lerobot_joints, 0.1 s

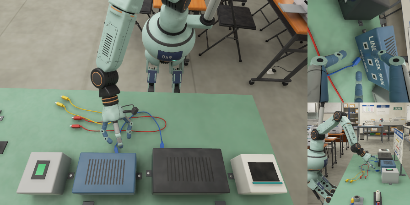R joints 33 44 97 98 38 -76, 580 -242 61, 70 20 -69, 57 -73 37, 69, tips 0 -42 146, 37 21 146, -37 21 146. Torso joints 230. Base. Camera 806 -148 713, -53 6 -85, 2 100 6
{"j1.pos": 33.2, "j2.pos": 44.2, "j3.pos": 97.1, "j4.pos": 98.5, "j5.pos": 37.8, "j6.pos": -75.8, "grip.pos": 49, "thumb_x.pos": 0.0, "thumb_y.pos": -42.3, "thumb_z.pos": 146.5, "index_x.pos": 36.6, "index_y.pos": 21.3, "index_z.pos": 146.2, "middle_x.pos": -36.9, "middle_y.pos": 21.4, "middle_z.pos": 146.1, "t1.pos": 230.0, "forward.pos": 0.0, "left.pos": 0.0, "turn_left.pos": 0.0}

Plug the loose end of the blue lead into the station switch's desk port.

{"j1.pos": 33.5, "j2.pos": 47.8, "j3.pos": 91.4, "j4.pos": 94.7, "j5.pos": 38.2, "j6.pos": -72.3, "grip.pos": 32, "thumb_x.pos": 0.0, "thumb_y.pos": -29.4, "thumb_z.pos": 146.5, "index_x.pos": 26.8, "index_y.pos": 15.4, "index_z.pos": 146.2, "middle_x.pos": -27.1, "middle_y.pos": 15.6, "middle_z.pos": 146.1, "t1.pos": 230.0, "forward.pos": -0.1, "left.pos": 0.0, "turn_left.pos": 0.0}
